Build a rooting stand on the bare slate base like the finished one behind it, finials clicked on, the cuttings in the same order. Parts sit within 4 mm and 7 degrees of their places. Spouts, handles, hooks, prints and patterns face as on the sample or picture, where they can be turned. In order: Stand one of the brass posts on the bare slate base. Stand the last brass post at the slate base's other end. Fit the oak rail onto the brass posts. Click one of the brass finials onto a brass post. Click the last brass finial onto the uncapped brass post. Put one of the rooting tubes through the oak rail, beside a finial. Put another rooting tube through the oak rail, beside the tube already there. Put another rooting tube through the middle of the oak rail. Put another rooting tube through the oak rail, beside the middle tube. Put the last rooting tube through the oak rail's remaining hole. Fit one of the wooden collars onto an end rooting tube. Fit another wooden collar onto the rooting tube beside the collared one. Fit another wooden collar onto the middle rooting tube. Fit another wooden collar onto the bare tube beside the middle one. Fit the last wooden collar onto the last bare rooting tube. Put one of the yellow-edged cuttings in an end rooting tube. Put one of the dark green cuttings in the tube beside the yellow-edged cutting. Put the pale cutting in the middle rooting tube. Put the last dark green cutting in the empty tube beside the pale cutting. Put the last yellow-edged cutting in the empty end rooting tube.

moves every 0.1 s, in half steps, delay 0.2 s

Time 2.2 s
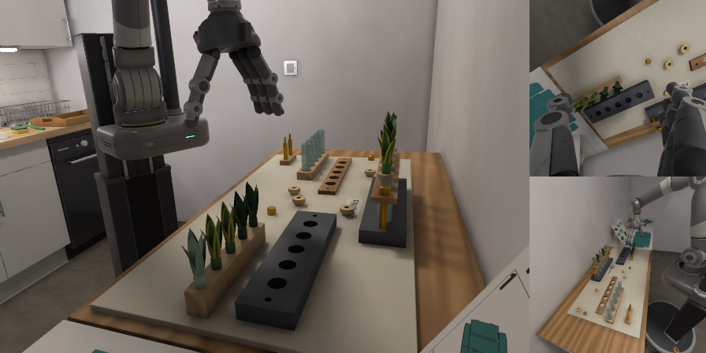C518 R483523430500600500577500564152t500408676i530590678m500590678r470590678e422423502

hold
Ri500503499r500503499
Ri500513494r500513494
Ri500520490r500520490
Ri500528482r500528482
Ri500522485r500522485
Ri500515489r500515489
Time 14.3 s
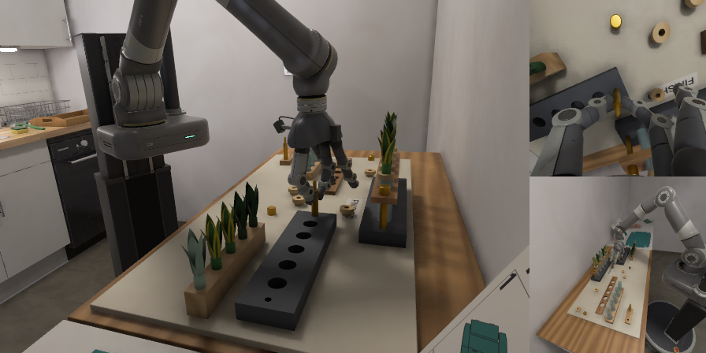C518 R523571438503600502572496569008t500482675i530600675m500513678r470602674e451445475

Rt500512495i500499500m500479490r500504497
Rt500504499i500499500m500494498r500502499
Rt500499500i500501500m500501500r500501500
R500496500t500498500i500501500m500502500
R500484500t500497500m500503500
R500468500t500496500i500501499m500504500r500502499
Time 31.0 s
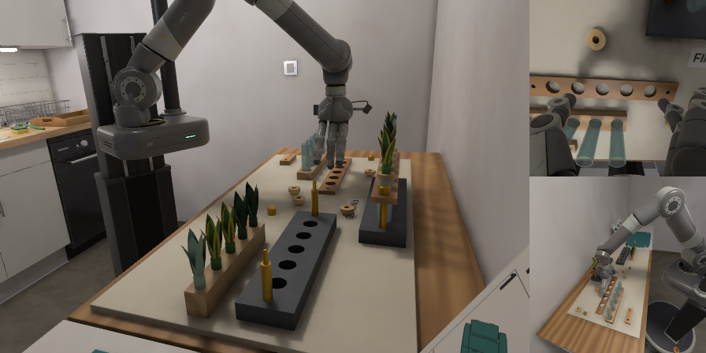C518 R550576522499600499466499406143t500415675i530623659m500582678r470624657e474445530

R498510499500502500500
R499504498
hold
hold
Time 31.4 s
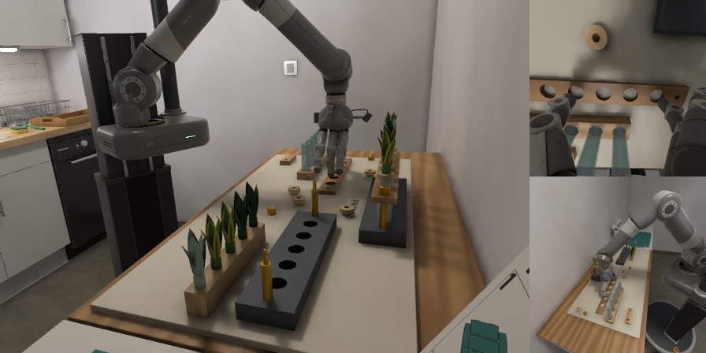C518 R550579523499600499465499406143t500415675i530623659m500582678r470624657e475447530

hold
R500502500
R500506500
R498510501
R498510501
R500510500
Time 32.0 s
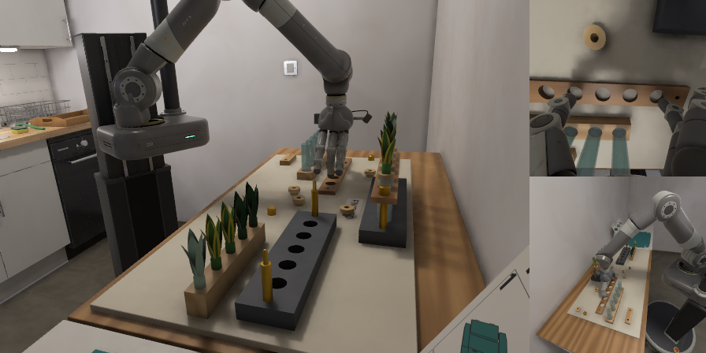C518 R550580523499600499465499406143t500415675i530623659m500582678r470624657e475447530

R500510500
R500510500
R500508500
R500508500
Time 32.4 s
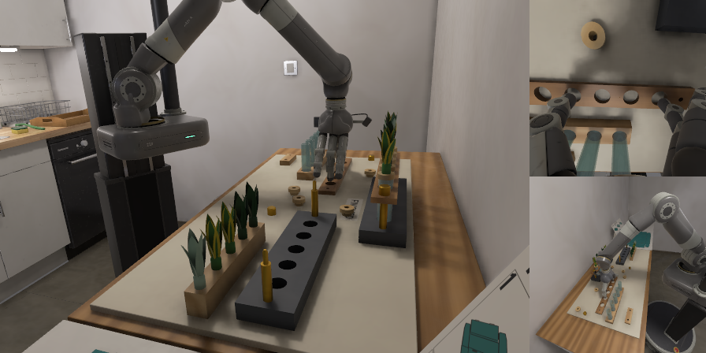C518 R550583523499600499465499406143t500415675i530623659m500582678r470624657e477448530

R498510499
R498510499
R500510500
R500510500
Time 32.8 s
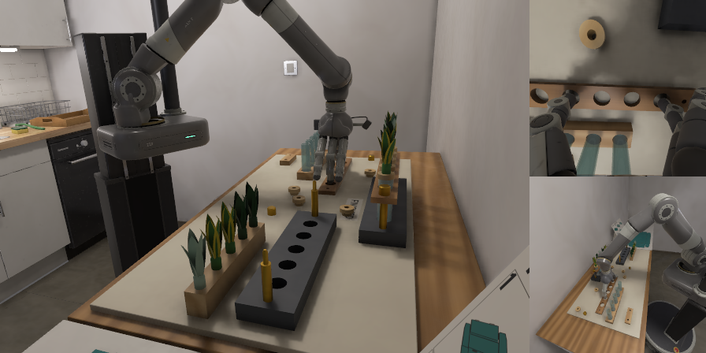C518 R550585523499600499465499406143t500415675i530623659m500582678r470624657e477449530

R500510500
R500508500
R500500500
Rt500500501
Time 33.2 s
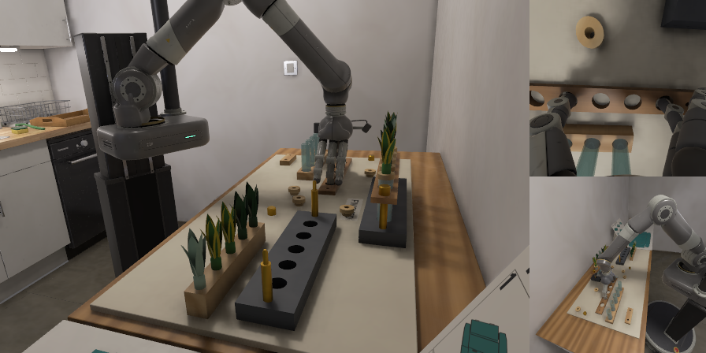C518 R550587523500600499465499406144t500415675i530623659m500582678r470624657e478450530

hold
hold
hold
hold
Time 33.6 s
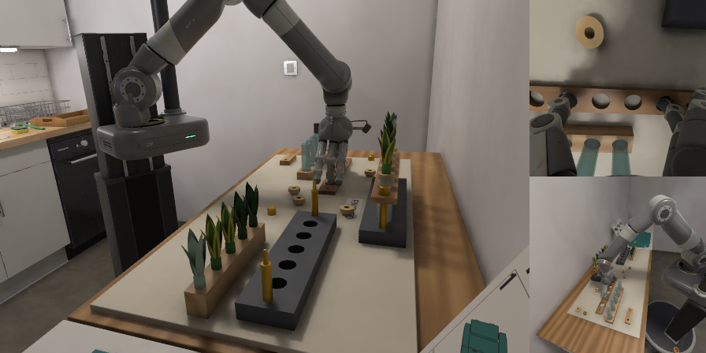C518 R550587523500600499465499406144t500415676i530623659m500582678r470624657e478450530

Rt500501500i500502498m500499500
Rt500505500m500494500
hold
Rm500495500
Rt500504500m500499500
Rt500504500
Rt500501500m500499500
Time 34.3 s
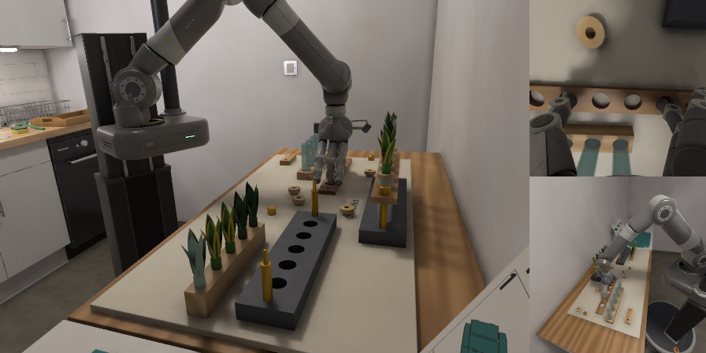C518 R550587523500600500465499406135t500418676i530622659m500577678r470624657e478450530

Rt500518504i500500499m500470503r500497503
Rt500536504i500497503m500442497r500494505
Rt500550501i500494505m500425488r500493506
Ri500493505r500492506
Rt500551499i500492506m500426486r500492506
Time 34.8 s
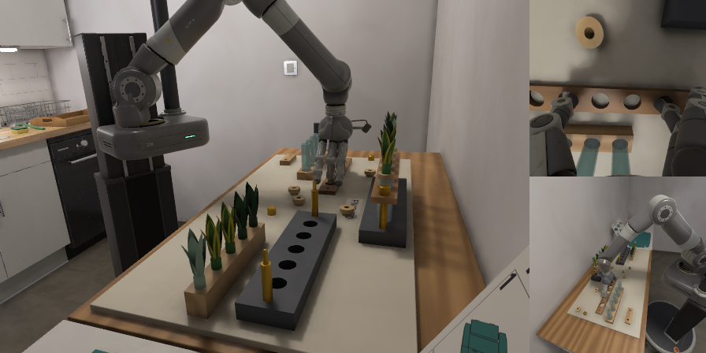C518 R550587523500600499465499406129t500420676i530618663m500573679r470619661e478450530

Ri500492505r500492506
Ri500492505r500492505
Rr500492505
Ri500499500r500499501
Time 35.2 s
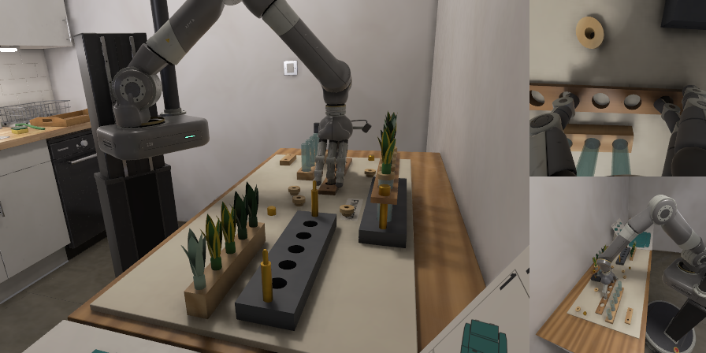C518 R550587523500600500465500406129t500421676i530610669m500573679r470612667e478450530

Ri500516488r500516488
Ri500521483
Ri500521483
Ri500508493
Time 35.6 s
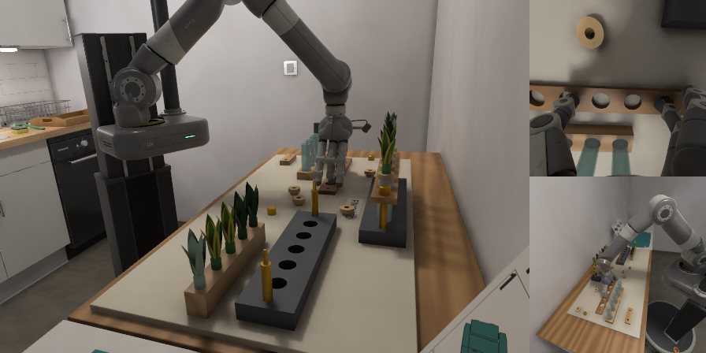C518 R550587523500600500465500406129t500421676i530619662m500573679r470619662e478450530

Ri500499501
Ri500495505r500501499
hold
hold
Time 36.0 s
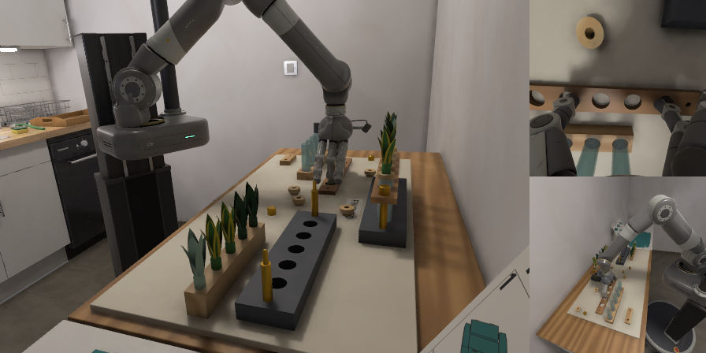C518 R550587523500600500465500406129t500421676i530626656m500573679r470623658e478450530

hold
R500486500
R499466498
R498442493
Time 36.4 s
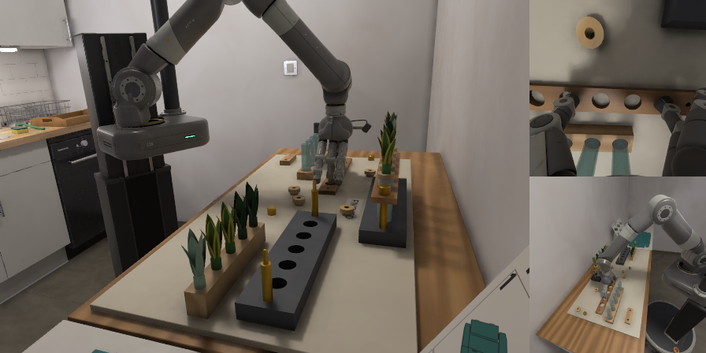C518 R550586523500600500465499406129t500421676i530624658m500573679r470624657e478449530

R494426484
R489418466
R482418445
R476428427
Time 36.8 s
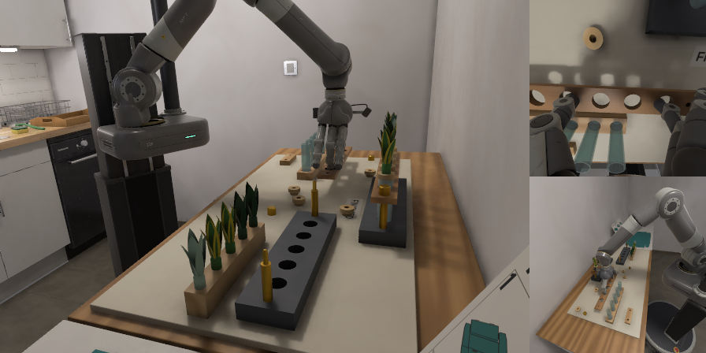C518 R548571519500600499465499406129t500421676i530624658m500573679r470624657e470442528

R472444414
R469460407
R468470404
R467478400
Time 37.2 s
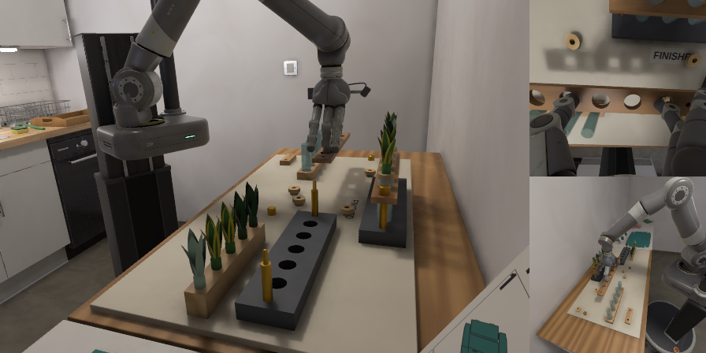C518 R543558503500600499465499406129t500421676i530624658m500573679r470624657e463436523

R466486397
R467490398
R467492400
R467492400
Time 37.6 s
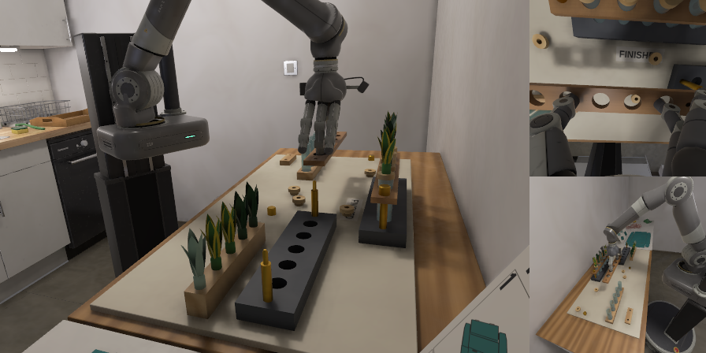C518 R534554478500600499465499406129t500421676i530624658m500573679r470624657e457434514

R467492400
R467490398
R466490397
R465492399
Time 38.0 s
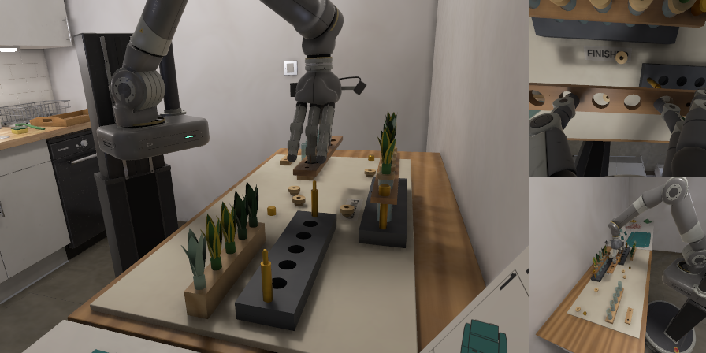C518 R527552455500600499465499406129t500421676i530624658m500573679r470624657e456435505

R467492400
R467492400
R467492398498500499500
R466494397
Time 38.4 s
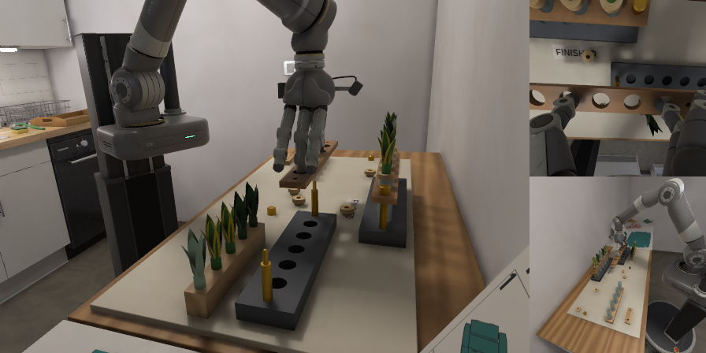C518 R519550433499600499465499406129t500421676i530624658m500573679r470624657e456438496

R466496397
R467500400
R468504404
R472512418
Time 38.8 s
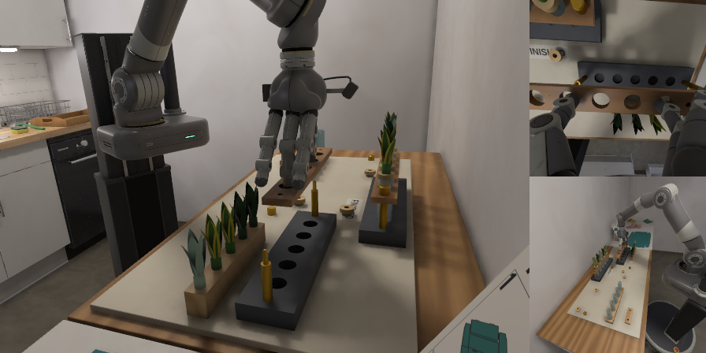C518 R511549410500600499465499406129t500421676i530624658m500573679r470624657e457443484

R478518436
R487522463
R496524484
R499518496
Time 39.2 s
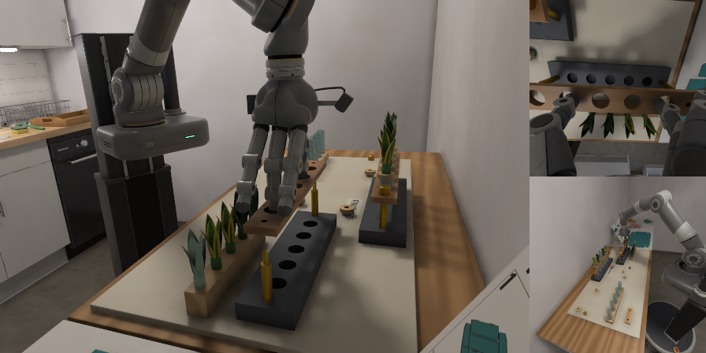C518 R506553395500600499465499406129t500421676i530624658m500573679r470624657e458450475

R500510500
hold
R500500500
hold
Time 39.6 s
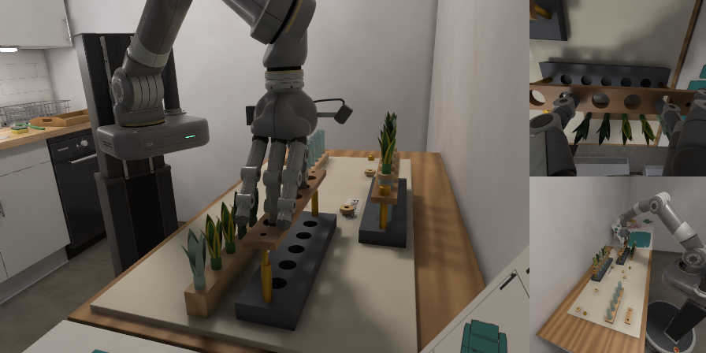C518 R506556395500600499465499406129t500421676i530624658m500573679r470624657e458451474

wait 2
R499502502502500501500
R502506501
R502510501502500499500
R500510500
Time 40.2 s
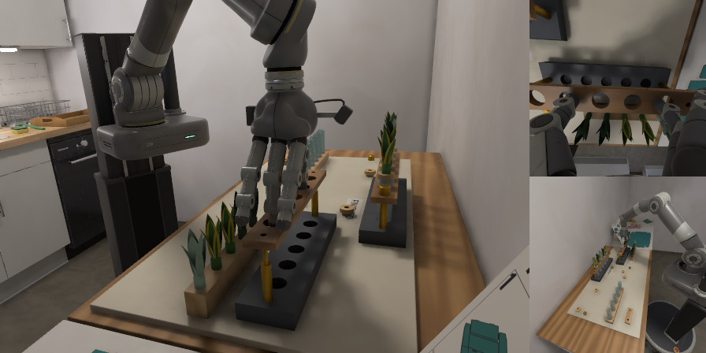C518 R506557395499600499465499406129t500421676i530624658m500573679r470624657e458452474

R498510499
R499510502
R501510502
R500510500
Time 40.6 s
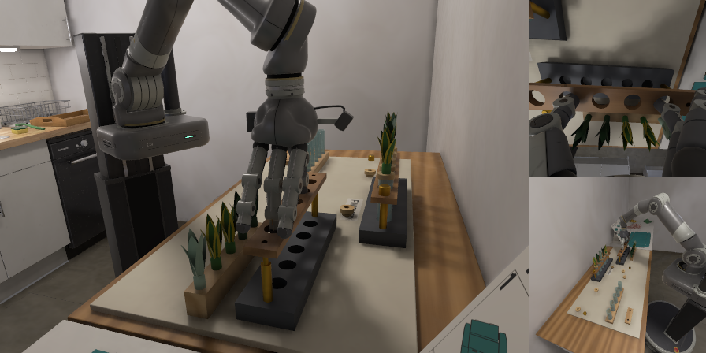C518 R506559395500600500465500406129t500421676i530624658m500573679r470624657e459452473

R500510500
R500510500
R500510500
R500510500
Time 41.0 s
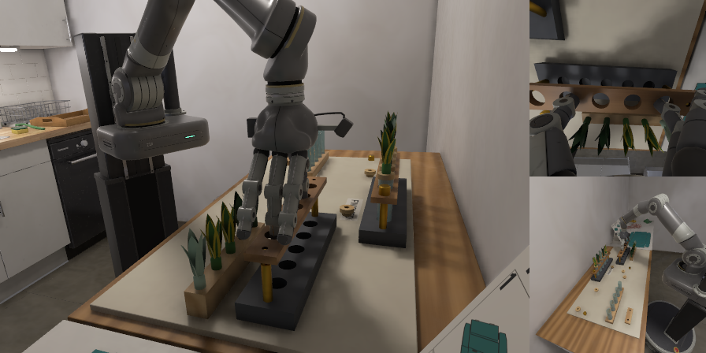C518 R506562395500600500465500406129t500421676i530624658m500573679r470624657e459453472

R500510500
R500508500
R498504499
R498502499
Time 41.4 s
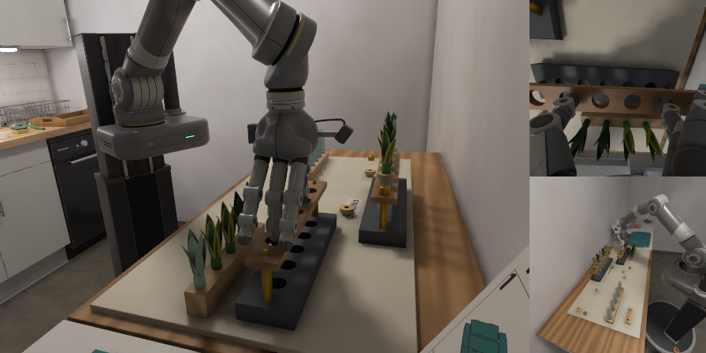C518 R507564395500600500465500406129t500421676i530624658m500573679r470624657e460454472

hold
hold
R500502500t500525503m500460500
R500500500t500499500m500500501
Rt500498500m500501500
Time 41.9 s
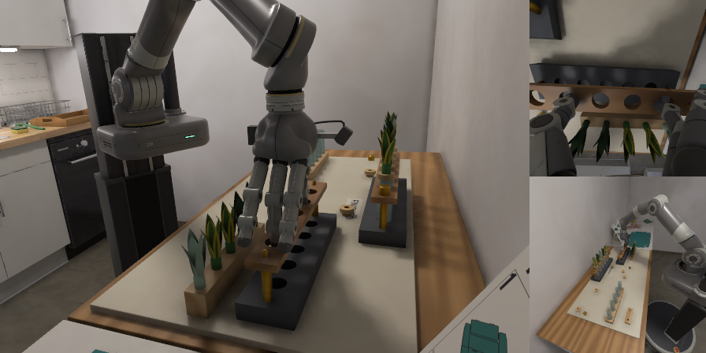C518 R506564395500600500465500406130t500421676i530624658m500574678r470624657e460454472

R500498500t500498500m500502500
Rt500497500m500503500
R500496500t500494500m500506500
R500488500t500496500i500501499m500506500
R500480500t500499500m500503500r500501500
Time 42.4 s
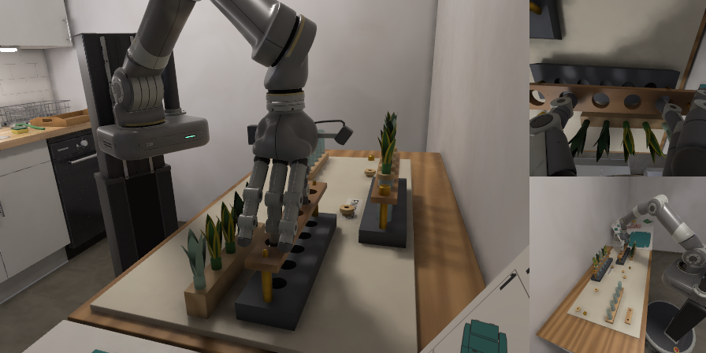C518 R506564395500600500465500406137t500417676i530624658m500578678r470624657e459454472

R500478500
R500480500
R500484500t500501500
R500490500
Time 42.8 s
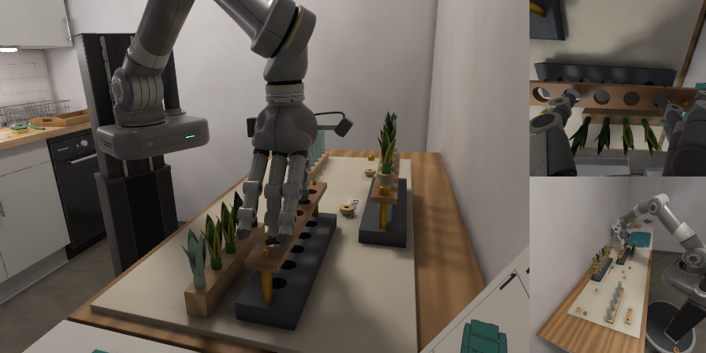C518 R506560395500600500465500406144t500415676i530624657m500582678r470625656e459452473

hold
hold
hold
R497486510499506502500t500508500m500492500
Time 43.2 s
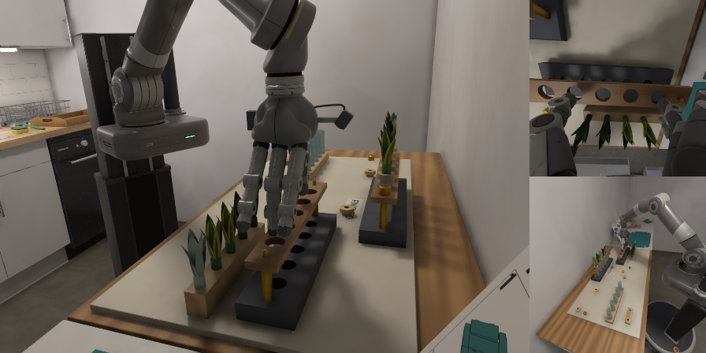C518 R506558395500600500465500406143t500416676i530624657m500582678r470625657e458452473

R498472522499512502500t500512500m500489500
R496468546498516499500m500489500
R491472570498522499500t500507500m500489500
R490476591499528502500t500505500m500489500
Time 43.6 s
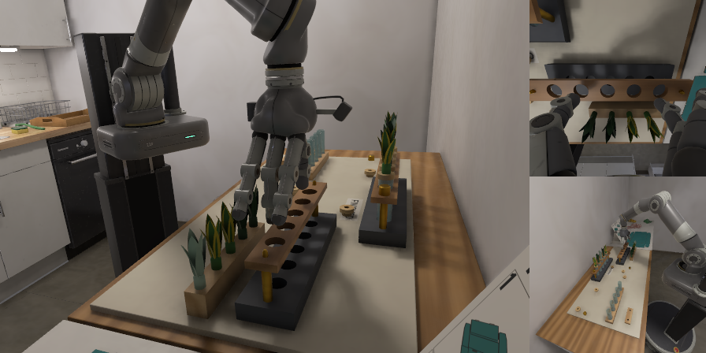C518 R506554400500600499458499409123t500426676i530625657m500572678r470625657e457447478

R491480603499530504500t500505500m500489500
R490488607497530503500t500506500m500489500
R490492607498530501500t500508500m500489500
R488498607499530502500t500509500m500489500
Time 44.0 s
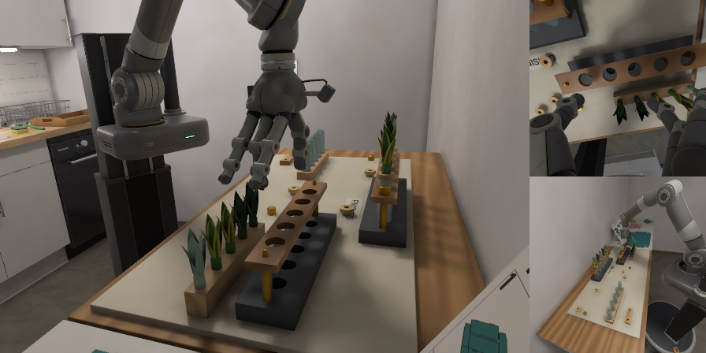C518 R504549422499600497438497421105t500431676i530625657m500559678r470625657e452436495

R488506605501530504500t500509500m500489500
R489522603501524502500t500509500m500488500
R490540597499514502500t500509500m500488500
R489560580499506502500t500509500m500488500
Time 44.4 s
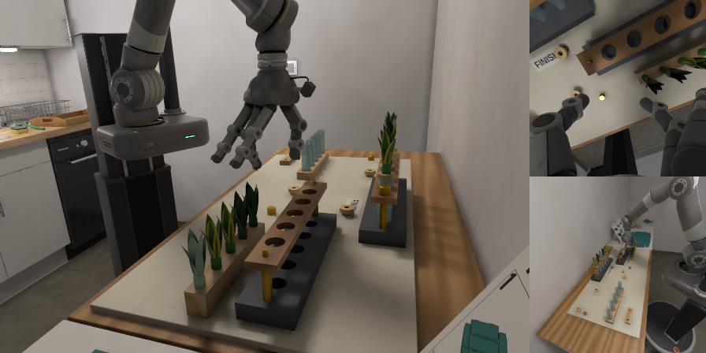C518 R502551446497600497423496437083t500440676i530625657m500546678r470625657e446429508

R492576562502502501500t500509500m500495500
R494578538t500511500m500494500
R495568517t500511499
R496550507t500512499
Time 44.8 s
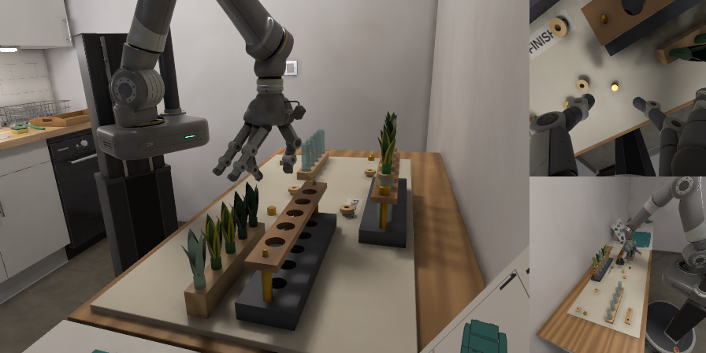C518 R500567460496600497421495439063t500450676i530625657m500537678r470625657e449430510

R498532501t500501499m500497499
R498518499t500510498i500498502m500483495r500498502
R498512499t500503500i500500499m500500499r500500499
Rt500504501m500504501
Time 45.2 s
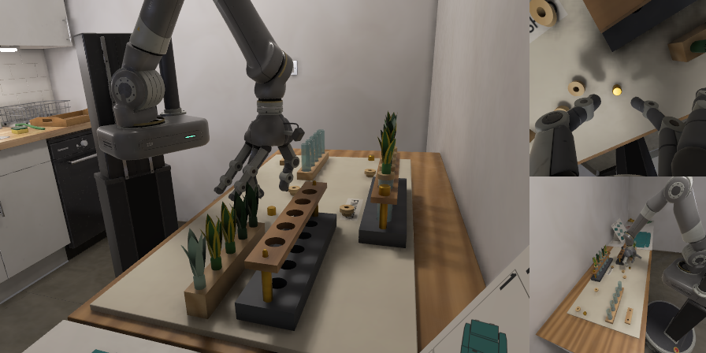C518 R499575461496600498421495439048t500458675i530624657m500530677r470624657e454433508

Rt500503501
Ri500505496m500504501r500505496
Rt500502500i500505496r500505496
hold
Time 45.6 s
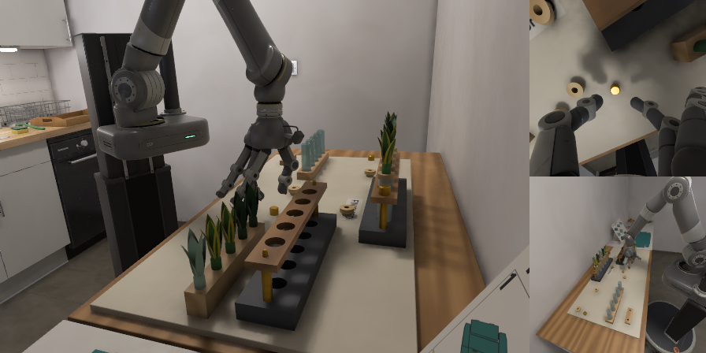C518 R499576461496600498421496439046t500463676i530620661m500533678r470620661e454433508

hold
R513496497
R530492496
R548494492
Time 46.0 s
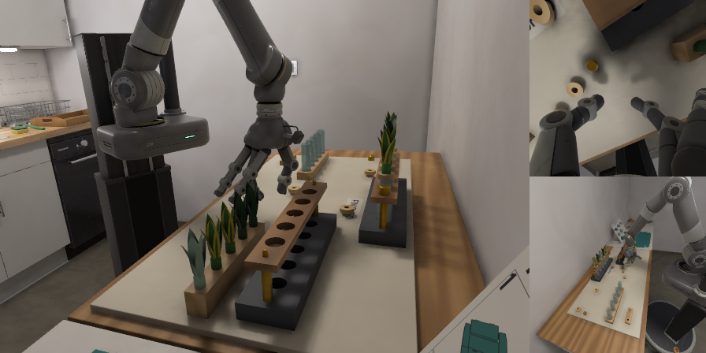C518 R500575461496600497421496439046t500464676i530625657m500533678r470625657e455433508

R558496491
R558496491
R552498493
R536502495
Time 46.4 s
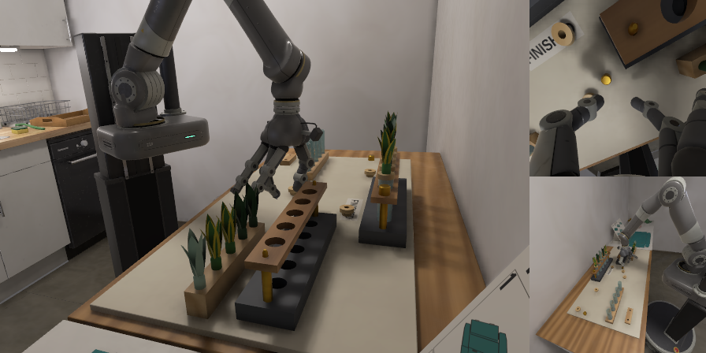C518 R512574459496600498421495439046t500464676i530625657m500533678r470625657e461437508

R520506495
R507508498
R502506499
hold
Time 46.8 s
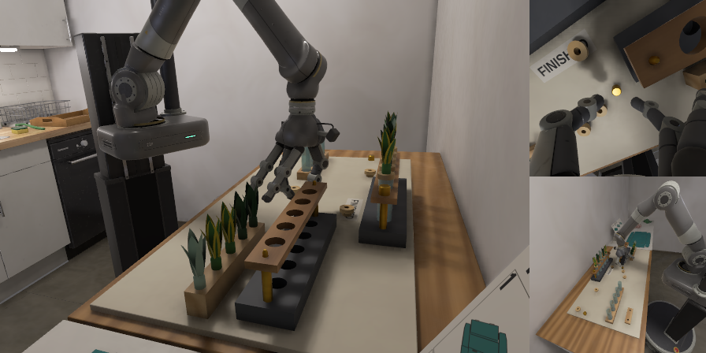C518 R517575458496600498421495439046t500464676i530625657m500533678r470625657e464440507

hold
hold
R498512501t500504500m500496500
R498524501t500505500m500495500
R498530501t500505500
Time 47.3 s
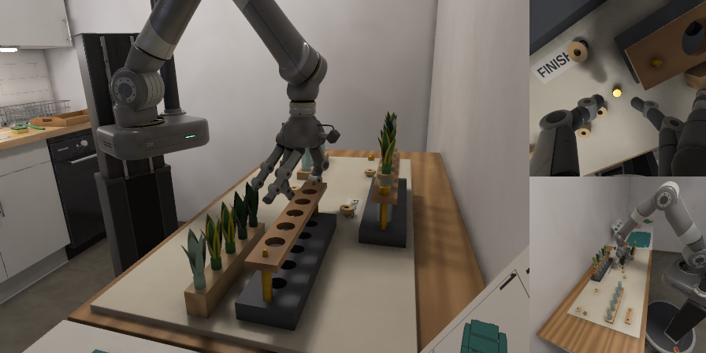C518 R517576458496600498421496439046t500464676i530625657m500533678r470625657e465440507

R498532501498500499500t500505500m500495500
R498528499t500505500m500495500
R498522499t500505500m500495500
R499516498t500505500m500495500
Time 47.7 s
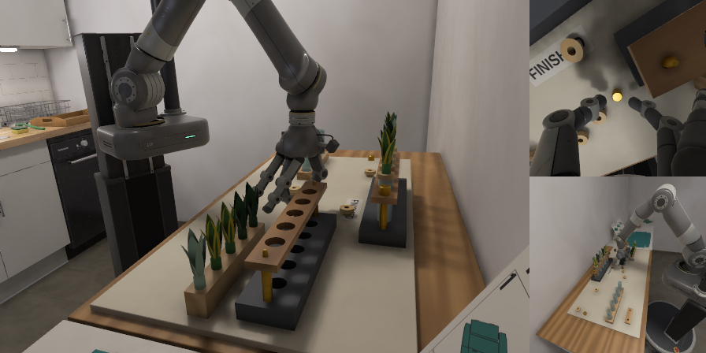C518 R517583458496600497421495439034t500470676i530625657m500527678r470625657e468443505

R500510500500500500500t500505500m500495500
Rt500505500m500495500
R500500500t500505500m500495500
Rt500505500m500495500
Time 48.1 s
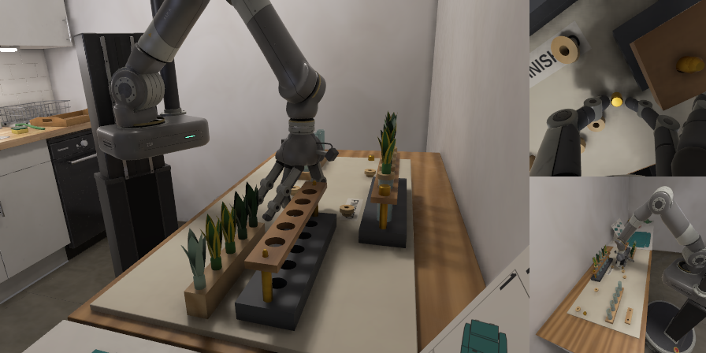C518 R517586458496600497421495439023t500475676i530625657m500522678r470625657e469444505

Rt500501499m500498499r500499500
Rt500505498i500497502m500492497r500497502
Rt500509496i500493506m500486494r500493506
R500498500t500510496i500493506m500484494r500492506
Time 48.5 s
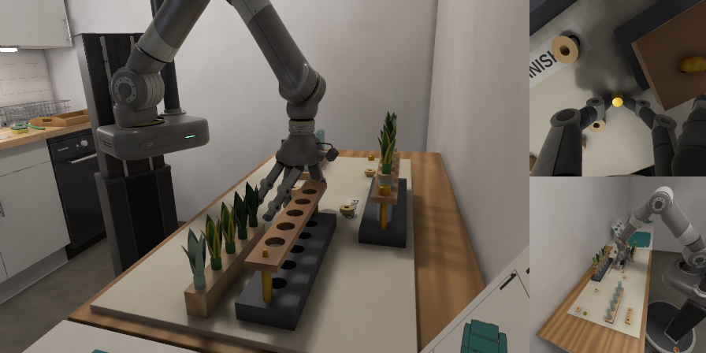C518 R517586458496600497421495439019t500477676i530624657m500519678r470623658e469444505

R500484500t500511496i500492506r500492506
R500466500t500510497i500492506r500492506
R501446498i500492506r500492505
R502428494i500492505r500492505
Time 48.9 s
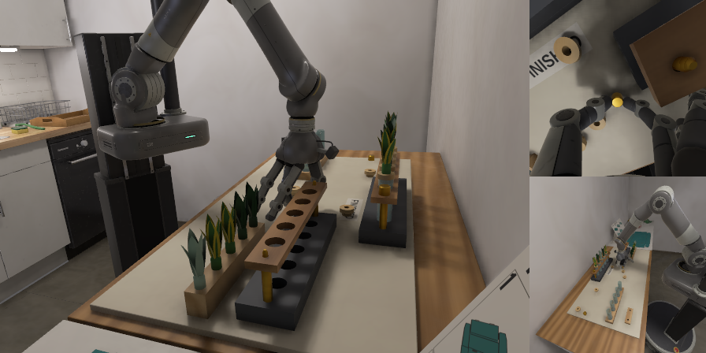C518 R517582458496600497421495439016t500479675i530615665m500518677r470614665e468442506

R500416485i500492505r500492505
R495410472i500492505r500492505
R492412454i500492505r500492504
R489420441i500492504r500492504
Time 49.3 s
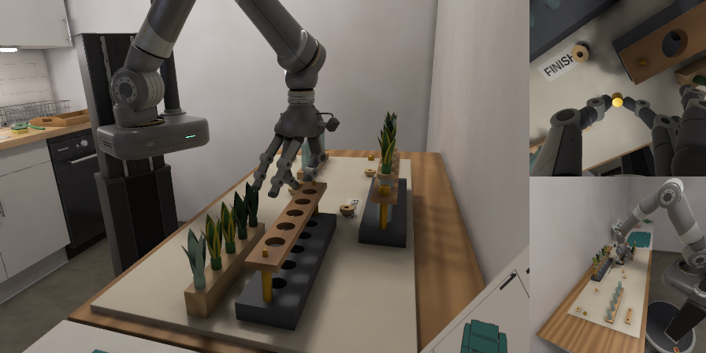C518 R517564454497600496421495439016t500479675i530606671m500518678r470605671e459436508

R484436427501498502500i500495502r500493504
R481450416500494500500
R479466407500482500500i500496501r500497502
R478478405500472500500
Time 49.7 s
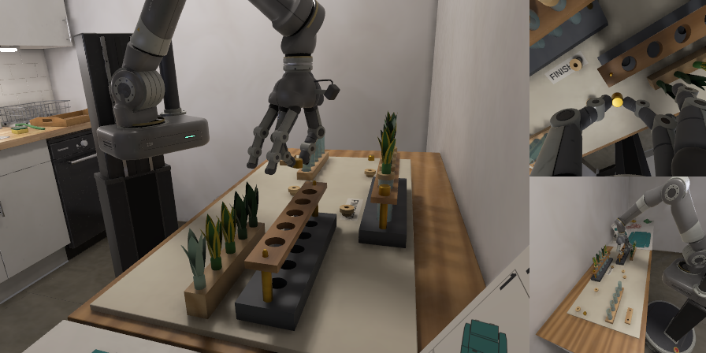C518 R513549439497600497422495437016t500479675i530598675m500518678r470597675e455434504

R479490403500470500500
R477496401500470500500
R477498401500470500500
R477498403500470500500
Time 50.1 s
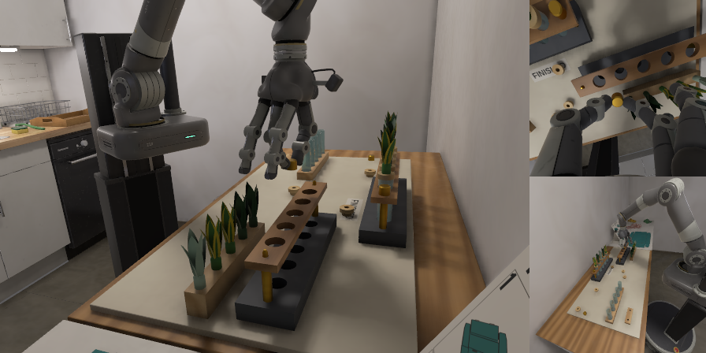C518 R508546417497600496438495421016t500479675i530594676m500518678r470595676e455438492

R475498402498468499500
R475500402498468499500
R475502402500470500500
R477506403501470498500
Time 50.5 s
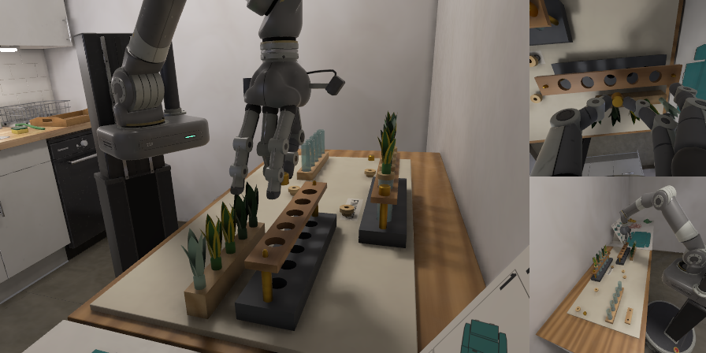C518 R502546395498600496459495409016t500479675i530594676m500518678r470595676e456446478

R478510405499470498500
R479514409498472499500
R482520427498476499500
R488524445498480499500
